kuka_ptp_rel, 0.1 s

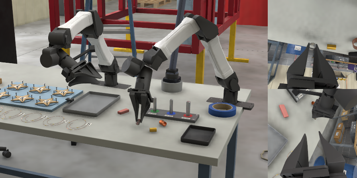R joints 2 37 66 73 34 23, 454 -132 159, 0 83 -56, 31 53 79, 31. L joints 38 29 97 23 122 41, 475 58 28, 68 15 -72, -22 98 0, 15. Camera 1900 754 667, -85 -43 -31, -45 89 0

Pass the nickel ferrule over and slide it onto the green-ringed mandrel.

L: PTP_REL {A1 -0.83, A2 -4.07, A3 1.01, A4 0.14, A5 -4.96, A6 -2.49}
L: GRIP(13.7)
